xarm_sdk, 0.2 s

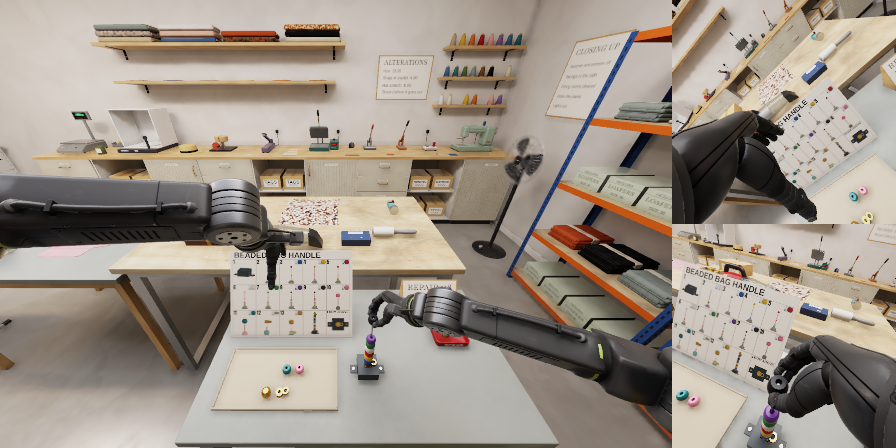R 509 -108 243, 0 50 -87, 100 0 0, 19, tips 12 24 104, 20 55 105, 5 56 105, -8 35 47, -18 35 43. L 502 112 424, 0 0 -100, -100 0 0, 81, tips 13 10 103, 18 -89 104, 3 -90 105, -11 -90 102, -24 -88 86. Base. Camera 144 -2 736, 86 -2 -51, -2 -100 0
right.set_servo_cartesian([508.6, -107.7, 243.3, 179.9, -29.9, 90.1])
right.set_gripper_position(202)
right.move_thumb(11.6, 23.5, 104.2)
right.move_index(20.3, 54.8, 105.4)
right.move_middle(5.3, 55.8, 105.0)
right.move_ring(-8.1, 35.2, 46.9)
right.move_little(-18.3, 34.8, 42.7)
left.set_servo_cartesian([501.6, 112.5, 424.1, 179.9, 0.0, -90.0])
left.set_gripper_position(850)
left.move_thumb(12.7, 10.4, 103.3)
left.move_index(17.7, -89.1, 104.2)
left.move_middle(3.4, -89.6, 105.2)
left.move_ring(-10.5, -90.1, 102.1)
left.move_little(-23.6, -87.9, 85.7)
base.move(0.0, 0.0, 0.0)

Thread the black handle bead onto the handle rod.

right.set_servo_cartesian([507.7, -108.0, 200.6, 179.9, -29.9, 90.1])
right.set_gripper_position(43)
right.move_thumb(13.6, 37.5, 100.2)
right.move_index(19.0, 47.5, 103.3)
right.move_middle(4.4, 48.9, 102.0)
right.move_ring(-9.1, 36.2, 46.9)
right.move_little(-18.0, 34.8, 42.7)
left.set_servo_cartesian([501.8, 112.4, 424.0, 179.9, 0.0, -89.9])
base.move(0.2, 0.0, 0.0)
